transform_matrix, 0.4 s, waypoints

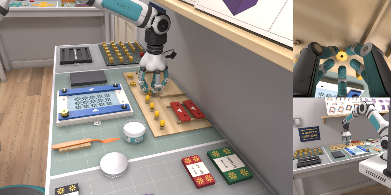R 691 -96 34, 0 0 -100, -80 -61 0, 34, tips 0 -25 147, 24 -8 146, 14 20 146, -14 20 147, -23 -8 146. Base. Camera 230 -668 462, 51 66 -55, 81 -58 6
matrix: 0.606 -0.795 -0.005 0.691 -0.795 -0.606 0.001 -0.096 -0.004 0.003 -1.000 0.034; gripper: 0.034; thumb: 0.000 -0.025 0.147; index: 0.024 -0.008 0.146; middle: 0.014 0.020 0.146; ring: -0.014 0.020 0.147; little: -0.023 -0.008 0.146
base: 0.000 0.000 0.000

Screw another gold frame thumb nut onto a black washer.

matrix: 0.606 -0.796 -0.003 0.690 -0.796 -0.606 0.001 -0.095 -0.003 0.002 -1.000 0.020; thumb: 0.000 -0.023 0.146; index: 0.023 -0.007 0.146; middle: 0.014 0.019 0.146; ring: -0.013 0.019 0.147; little: -0.022 -0.007 0.146
